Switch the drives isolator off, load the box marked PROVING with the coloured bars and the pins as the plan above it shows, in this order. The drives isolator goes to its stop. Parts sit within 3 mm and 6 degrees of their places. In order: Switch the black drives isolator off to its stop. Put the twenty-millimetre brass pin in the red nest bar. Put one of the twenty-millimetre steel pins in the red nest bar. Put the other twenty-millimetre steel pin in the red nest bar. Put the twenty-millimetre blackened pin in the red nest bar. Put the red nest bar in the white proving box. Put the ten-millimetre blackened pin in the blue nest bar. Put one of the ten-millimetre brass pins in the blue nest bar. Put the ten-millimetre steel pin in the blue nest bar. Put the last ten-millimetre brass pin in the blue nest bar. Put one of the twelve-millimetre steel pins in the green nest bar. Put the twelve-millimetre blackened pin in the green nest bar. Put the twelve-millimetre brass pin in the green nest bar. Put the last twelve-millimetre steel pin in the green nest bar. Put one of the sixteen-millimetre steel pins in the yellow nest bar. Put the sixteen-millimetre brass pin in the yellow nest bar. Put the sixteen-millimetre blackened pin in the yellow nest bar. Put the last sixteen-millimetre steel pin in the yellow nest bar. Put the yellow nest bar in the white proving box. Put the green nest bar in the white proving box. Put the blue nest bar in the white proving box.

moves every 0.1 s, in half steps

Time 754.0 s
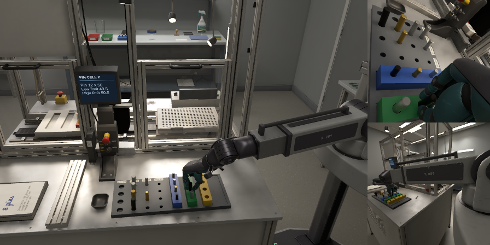C528 R511688470497600500416498555005t515537622i524559622m506555622r492529567l482531560e561636464

R499498498t501499500i500501500m500502500r501500500
R499494498t500498500i500501500m500502500r501500500
R498480501t500495500i500505501m500505500l500500501
R494462499t500499500i500501500m500503500r499500503l500500502
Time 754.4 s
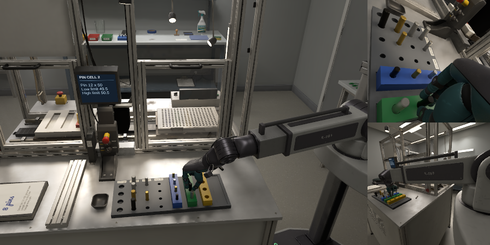C528 R511686470497600500416498555010t515534622i524562623m506558622r493529567l483530560e561634464

R473452496t500498500i500502500m500504500r499501504l500501506
R448452490500500497500i500499500r499502505l500501505
R425472486m500502501r499502505
R411494484l500501502
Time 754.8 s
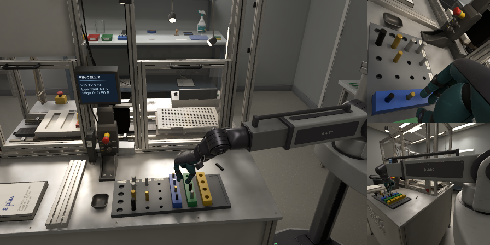C528 R501677468498600500416499555014t515533622i524562623m506562622r492531573l482531565e551626462

R405506484502500499500r500501503l500501502
R407512483r500500502l500501502
R407518483500500500500i500501500r500500503l500501505
R411522484499500498500
